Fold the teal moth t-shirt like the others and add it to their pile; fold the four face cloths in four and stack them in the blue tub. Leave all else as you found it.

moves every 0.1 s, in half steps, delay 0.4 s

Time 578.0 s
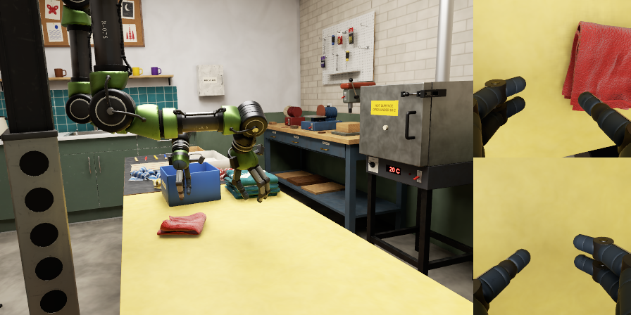C510 R508572498523597507572488431044t500469645i512530647m488530646e424505466 L449584550501600493496493400054t500536646i512465647m488465646e367505561

L501548474492500502500
L502538480493500500500
L500530486
L498518492
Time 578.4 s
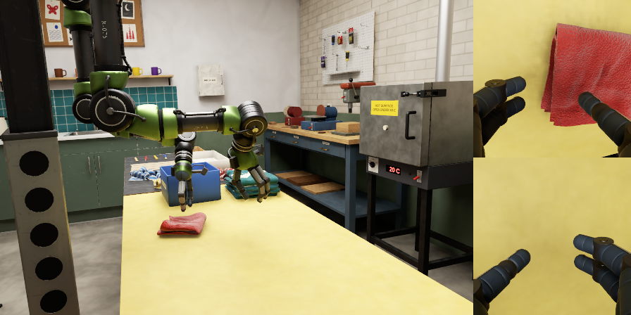C510 R508572498523597507572488431044t500469645i512530647m488530646e423505466 L451592544500599488497488401054t500536646i512465647m488465646e371505562

L498512496
L498508499
L498508499
L498510499
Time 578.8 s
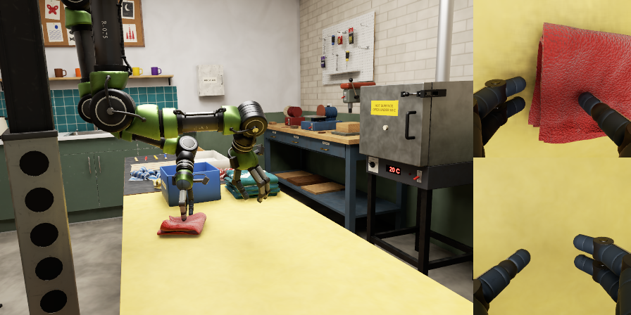C510 R508572498523597507572488431044t500469645i512530647m488530646e423505466 L451598540499599485497485401054t500536646i512465647m488465646e375505562

L498510499
L497510501
L497508501t500501500
L497508501
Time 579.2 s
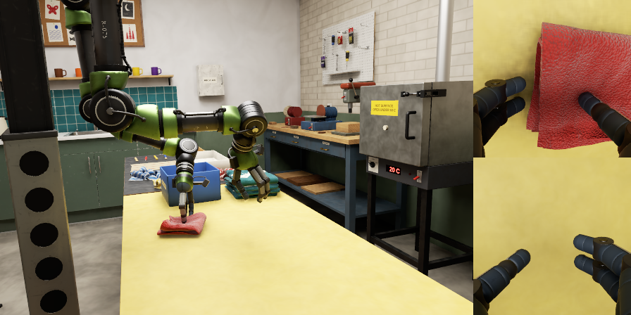C510 R508572498523597507572488431044t500469645i512530647m488530646e423505466 L451600540499599485497485401054t500536646i512465647m488465646e377505562

Li500499500
L498506499
hold
L498506499t500501500
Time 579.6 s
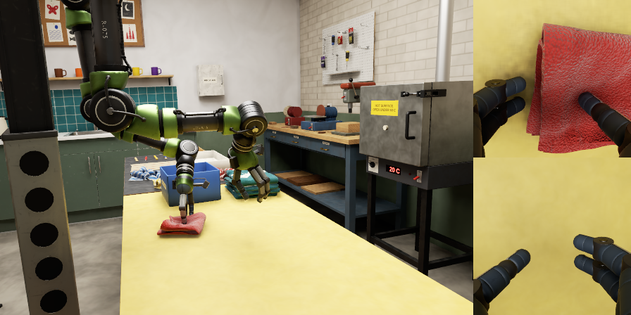C510 R508571498523597507572488431044t500469645i512530647m488530646e423505466 L451601540499599484497484401054t500536646i512465646m488465646e378505562

Li500498501
Lm500499501
Lt500501500
Lt500495500i500504500m500504500
Li500505500m500505500
hold
Lt500495500i500505500m500505500
Lt500500501i500504500m500505500
Lt500501500i500505500
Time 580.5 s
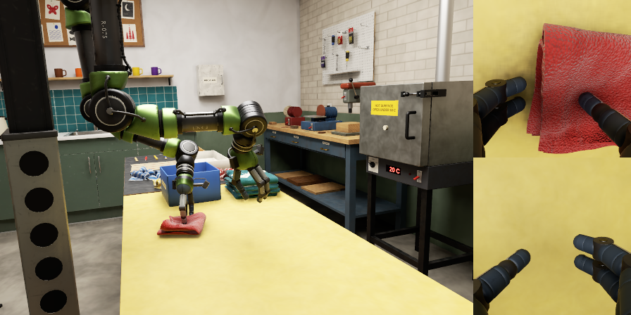C510 R508571498523597507572488431044t500469645i512530647m488530646e424505466 L451601540499599485497485401053t500536645i512466646m488466646e378505562

Lm500504500
Li500504500m500504500
Li500504500m500504500
Li500504500m500504500
